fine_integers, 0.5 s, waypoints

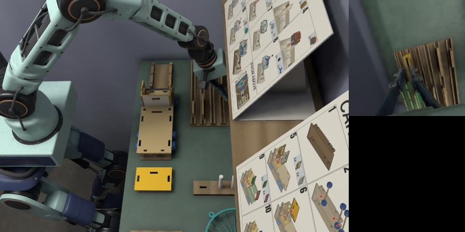R 608 167 99, 41 1 -91, -91 0 -41, 18. Base. Camera 515 -562 1024, -8 57 -82, 100 3 -7
60821,16733,9906,-19850,19915,-4148,1821,0,0,0

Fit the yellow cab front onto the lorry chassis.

62092,16749,7181,-19831,19936,-4213,1824,-16,-18,0
